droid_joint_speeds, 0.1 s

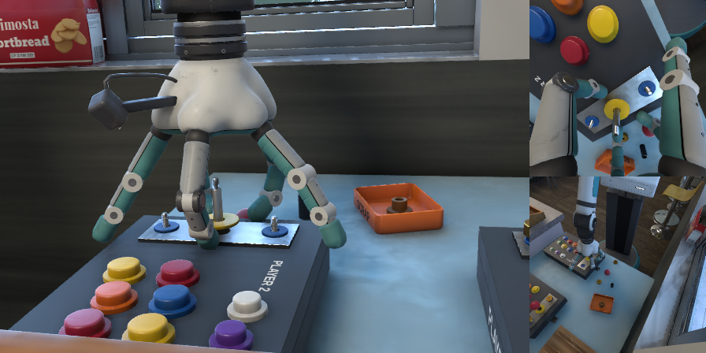R joints 0 47 105 -3 28 -74, 567 -5 855, -1 -3 -100, 23 97 -3, 60, tips 0 -37 139, 99 -32 140, 22 31 138, -23 31 138, -104 -34 135. Torso joints 765. Base. Camera 619 -515 1050, -2 96 -28, 100 1 -5

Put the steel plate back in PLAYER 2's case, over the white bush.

[0.00, -0.31, 0.10, 0.02, 0.21, -0.02, 0.59, 0.000, 0.000, 0.000, 0.000, 0.000, 0.000, 0.000, 0.000, 0.000, 0.000, 0.000, 0.000, 0.000, 0.000, 0.000, 0.001, 0.000, 0.000, 0.00]
